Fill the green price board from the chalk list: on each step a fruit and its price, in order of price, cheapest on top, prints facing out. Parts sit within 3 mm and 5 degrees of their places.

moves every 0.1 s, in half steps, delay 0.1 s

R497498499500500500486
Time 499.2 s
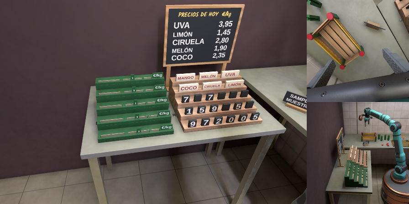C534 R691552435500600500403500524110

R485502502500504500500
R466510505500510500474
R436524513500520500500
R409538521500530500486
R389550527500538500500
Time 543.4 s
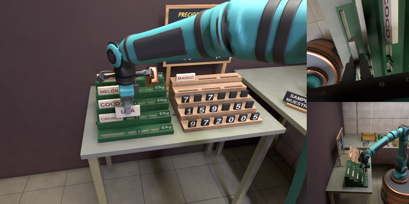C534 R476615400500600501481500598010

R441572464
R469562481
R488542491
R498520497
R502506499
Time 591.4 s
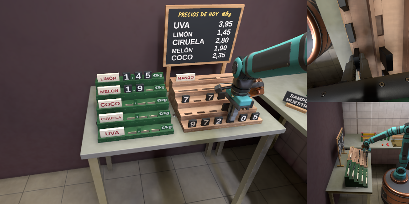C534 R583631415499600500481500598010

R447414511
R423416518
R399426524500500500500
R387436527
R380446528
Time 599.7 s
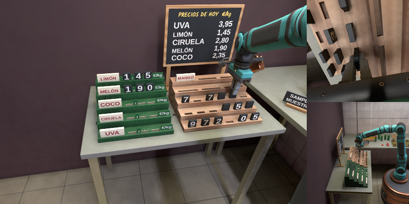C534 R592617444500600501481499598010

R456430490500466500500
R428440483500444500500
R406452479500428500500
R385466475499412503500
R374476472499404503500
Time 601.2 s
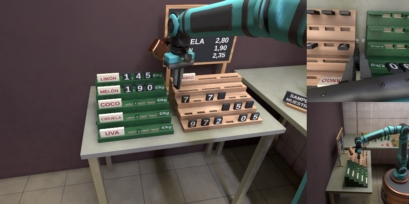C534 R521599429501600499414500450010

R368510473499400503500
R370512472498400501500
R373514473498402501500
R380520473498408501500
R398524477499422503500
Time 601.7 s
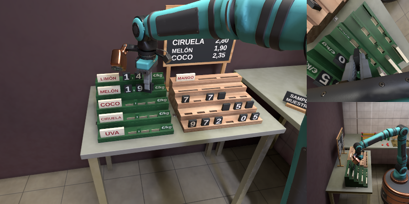C534 R491602423501600499476500403010

R419530481501438502500
R450536489501462502500
R478542494
R497540499
R503532498
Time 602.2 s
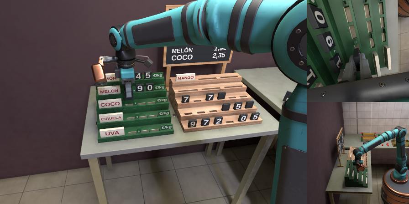C534 R475609419501600500518500402010

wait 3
R501498497
hold
hold
R502502499
R502504499
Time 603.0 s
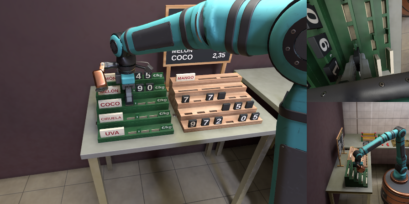C534 R475614419501600500518500402010

R502508499
R501508497
R501510497
R501510497
R502510499
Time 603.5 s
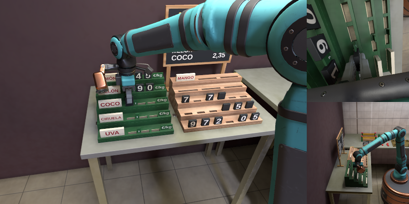C534 R475616419501600500518500402010

R502508499
hold
R501500497
R501498497500498500500
hold
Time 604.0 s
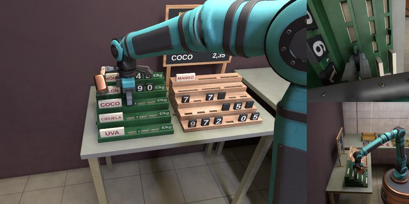C534 R475618419501600500518500402010

hold
R501498497500500500516
hold
hold
hold
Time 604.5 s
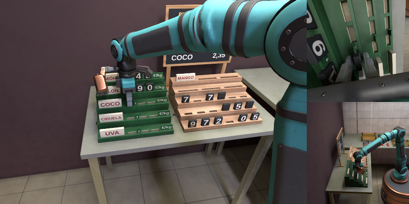C534 R475618419501600500519500402026

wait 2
R502478499
R502460499
R503448498
R509452500
R531460503
R556466510
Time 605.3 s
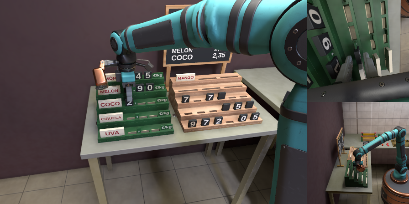C534 R475612419501600500519500402026

R582474516
R599482518
R615488521
R625490522
R628494525
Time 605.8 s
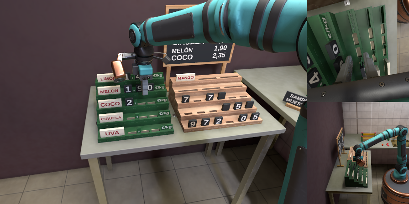C534 R491606423500600500519500402026

R631498525
R634500526
R634500526
R634502526
R634504526
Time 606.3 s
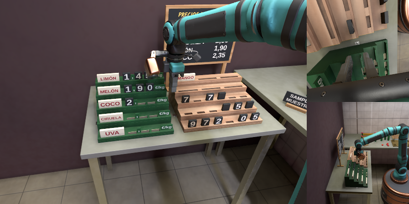C534 R523606429500600500519500402026

R634506526
R633506524
R631508525
R628512525
R621516524
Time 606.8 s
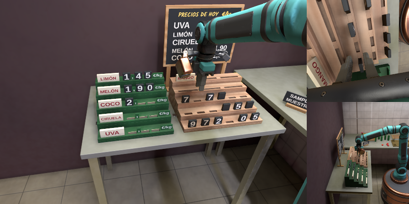C534 R553608435500600500519500402026

R608520522
R590524518
R571530513
R543538508
R520544503
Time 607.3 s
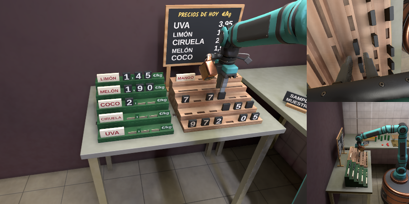C534 R576613440500600500519500402026

R503542498
R499536498500500500500
R501522497
hold
hold
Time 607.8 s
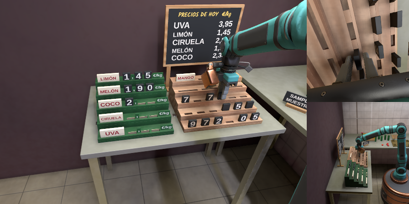C534 R578622441500600500519499402026

hold
R499498498500500500474
hold
hold
hold
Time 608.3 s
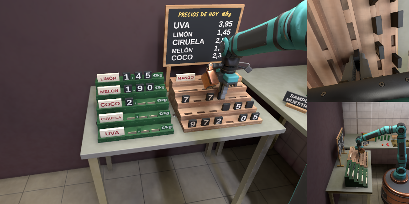C534 R578622441500600499519499402010

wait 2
R502482499
R502464499
R499444498500502500500
R494434497500506500500
R480430493500518500500
R465434490500536500500
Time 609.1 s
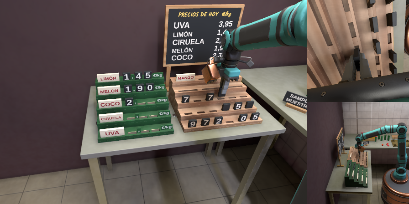C534 R578614441500600499518499402010

R439446486500560500500
R417458482500582500500
R400470478500598500500
R394476474503606501500
R391484474503610501500
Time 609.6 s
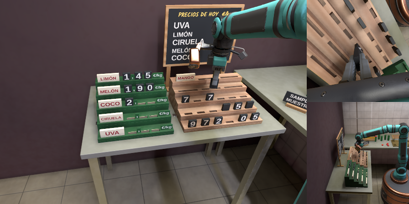C534 R563603438501600499469499405010

R391488474501610502500
R392494475501610502500
R392496475501610502500
R391500474500610500500
R391502474500610500500
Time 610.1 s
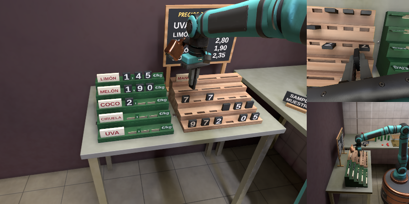C534 R539601433500600500407500462010

R392506475501610502500
R392506475501610502500
R392510475501610502500
R392512475500610500500
R392516475500610500500
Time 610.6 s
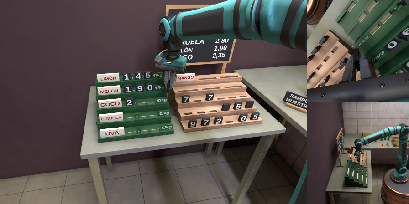C534 R514603427500600500411500547010

R397518475500606500500
R405522477501598502500
R428528481501574502500
R451530486499550503500
R476532493498526501500
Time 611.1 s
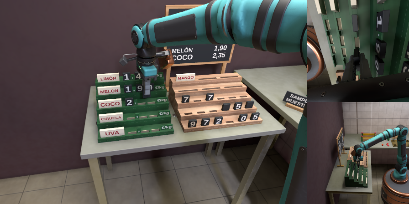C534 R491608422500600501470499595010

R491530496
R498520497
R501506497
hold
hold
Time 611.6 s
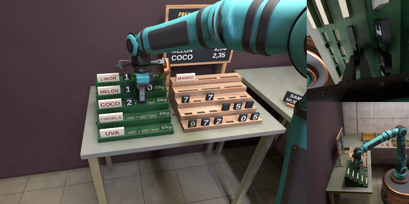C534 R488614422500600500481500598010

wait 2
R501500497
R501504497
R501508497
R502508499
R502508499
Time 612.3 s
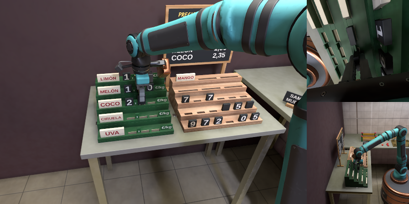C534 R488615422500600500481500598010

R501508497
R501510497
R501508497
R502506499
hold
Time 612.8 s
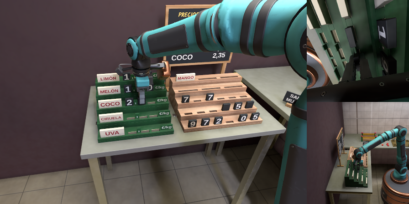C534 R488618422500600500481500598010

hold
R501498497500500500516
hold
hold
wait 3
R502478499
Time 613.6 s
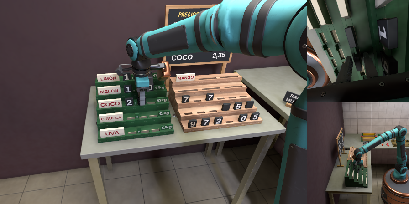C534 R488618422500600500481500598026

R502458499
R503448498
R511454499
R533464502
R561474503
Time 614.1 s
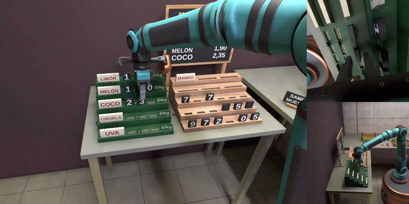C534 R489610422500600500481500598026

R589484503
R609490506
R621496508
R631502509
R633504508502500499500
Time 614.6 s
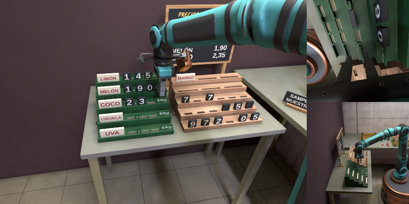C534 R511608424499600500481500598026

R636506509
R635508507
R636510509
R636512509
R636512509
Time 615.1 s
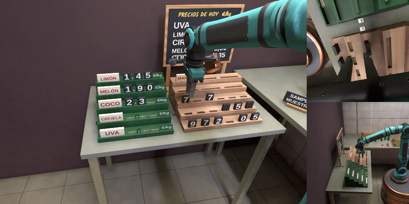C534 R541610426499600500481500598026

R636514509
R636518509
R636520509
R633522508
R626524508
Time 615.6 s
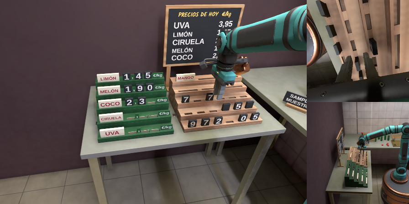C534 R571614429499600500481500598026

R614526507
R595528506
R572532506
R543534503
R519538501
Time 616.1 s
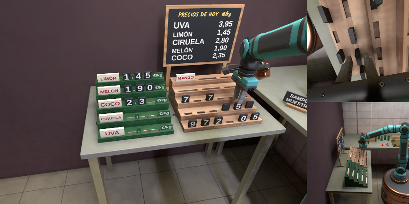C534 R594621430499600500481499598026

R503538498
R499534498500500500500
R499520498
hold
R499500498
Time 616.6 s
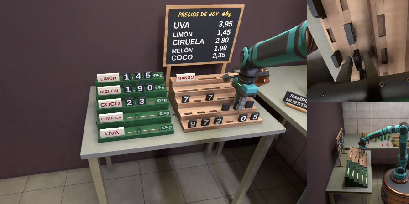C534 R595628430499600500481500598026

hold
hold
hold
R501498497500500500474
hold
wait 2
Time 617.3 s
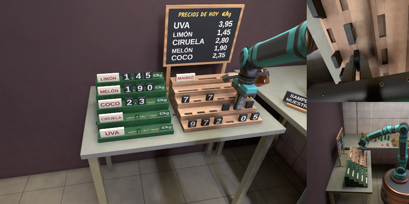C534 R595629430499600500481500598010

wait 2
R500482500
R499462498
R492440498
R480426497
R459424496
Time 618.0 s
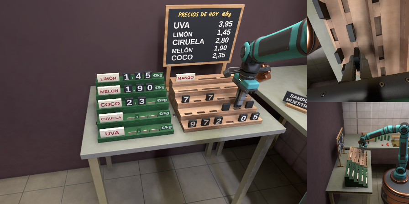C534 R594622430499600500481500598010

R440428495
R417440491
R399450492
R382462490
R373468491
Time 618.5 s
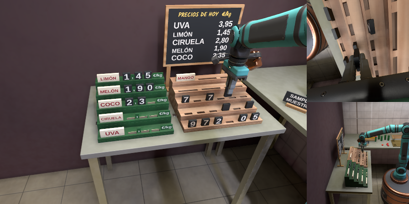C534 R577608429500600500481500598010

R368476489
R366480490
R365486488
R365490488
R365494488
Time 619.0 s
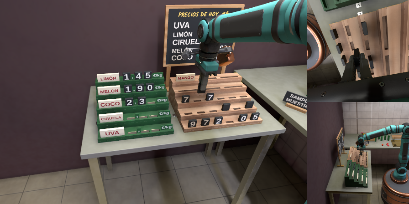C534 R547603427500600500481500598010

R363496489
R366500490
R368504489
R375508490
R385512491
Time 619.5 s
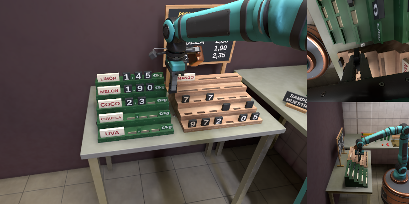C534 R520603425500600500481500598010

R404516492
R423522493
R453530494
R477536497
R495536498
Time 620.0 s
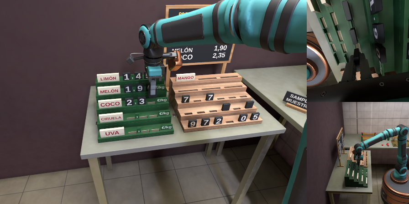C534 R499608424500600500481500598010

R502530499
R503518498
hold
hold
hold
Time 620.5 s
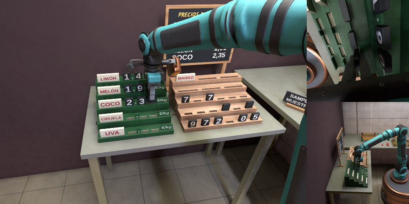C534 R498614424499600500481500598010

hold
R501500497
R499504498
R499508498
R502510499
R502510499
R502508499
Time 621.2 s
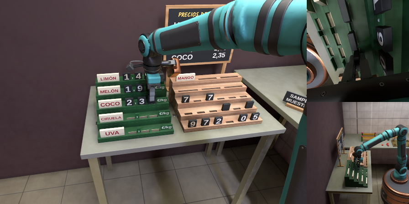C534 R498616424499600500481500598010

R501508497
R501508497
hold
hold
hold
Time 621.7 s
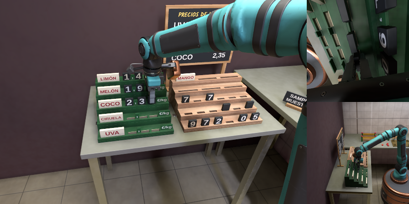C534 R498618424499600500481500598010

R501498497502500499516
hold
hold
hold
R502496499
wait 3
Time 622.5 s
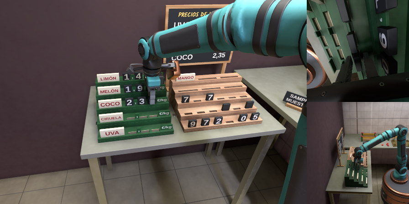C534 R498618424500600501481499598026

R501478497
R501458497
R505448497
R511454496
R533464493
R560474489
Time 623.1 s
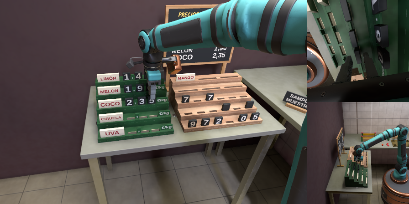C534 R499611423500600501481499598026

R593488482
R616500479
R630512475
R633518476
R630524475
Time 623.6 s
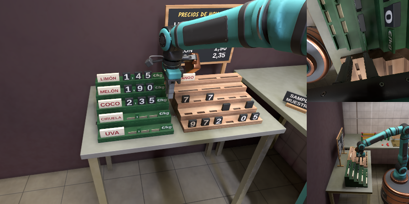C534 R516609421499600501481499598026

R630528475
R629534476
R627538477499500498500
R623542477
R615546480
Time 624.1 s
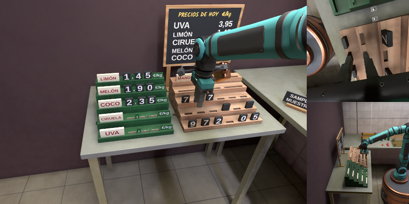C534 R548616415499600500481499598026

R598548482
R575548486
R545548491
R520548495
R506544499
